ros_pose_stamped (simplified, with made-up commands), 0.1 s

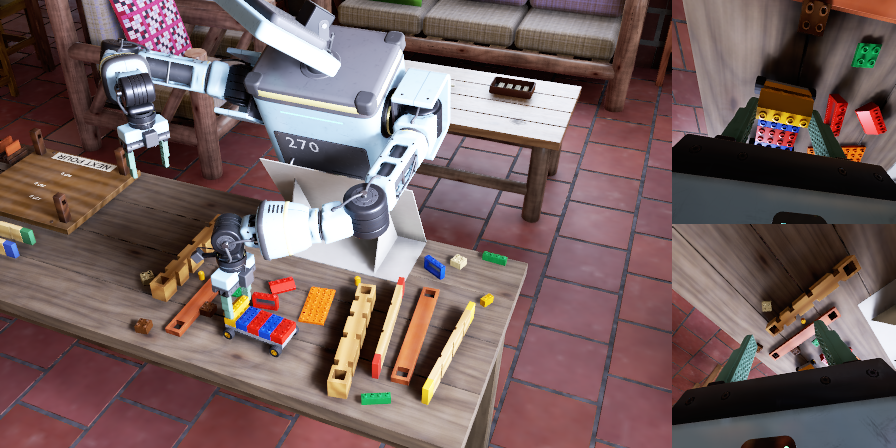R 385 -336 310, 1 -2 -100, -88 47 -2, 75. L 524 -30 78, 0 0 -100, -100 6 0, 63. Base. Camera 1609 741 1244, -74 -34 -58, -41 91 -2
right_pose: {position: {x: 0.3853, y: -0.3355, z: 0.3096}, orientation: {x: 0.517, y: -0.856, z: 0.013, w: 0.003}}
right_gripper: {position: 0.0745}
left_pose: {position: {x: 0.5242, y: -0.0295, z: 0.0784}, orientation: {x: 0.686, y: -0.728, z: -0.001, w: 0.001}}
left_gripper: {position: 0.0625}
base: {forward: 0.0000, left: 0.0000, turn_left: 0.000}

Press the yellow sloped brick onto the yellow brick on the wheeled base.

right_pose: {position: {x: 0.3853, y: -0.3355, z: 0.3093}, orientation: {x: 0.517, y: -0.856, z: 0.013, w: 0.003}}
left_pose: {position: {x: 0.5236, y: -0.0295, z: 0.0778}, orientation: {x: 0.686, y: -0.728, z: -0.001, w: 0.001}}
left_gripper: {position: 0.0529}
